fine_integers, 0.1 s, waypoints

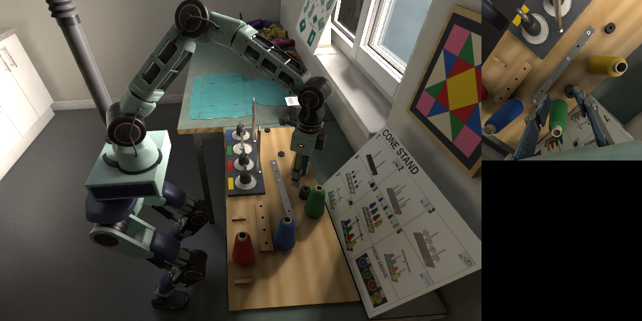R 553 -115 120, -2 0 -100, 54 84 -1, 54. Base. Camera 352 -696 727, 2 74 -67, 100 -6 -3
55275,-11541,11994,-8770,-30019,121,5428,0,0,0

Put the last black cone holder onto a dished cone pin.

58157,-11089,10902,-10005,-29705,32,5429,2,-47,-6
